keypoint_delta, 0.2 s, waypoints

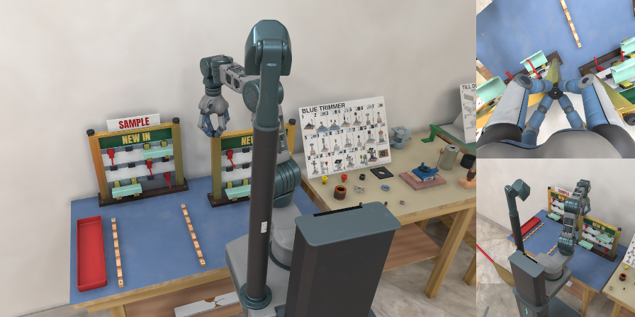R -78 751 1324, 1 100 0, -58 0 81, 21, tips 0 -20 155, 20 0 156, 0 20 155, -20 0 156. Base. Camera 1096, 1 55 83, 100 -2 0

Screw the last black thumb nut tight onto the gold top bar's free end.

R500500500498500519502500482t500518490i472499482m500474484r528499482 B500500500
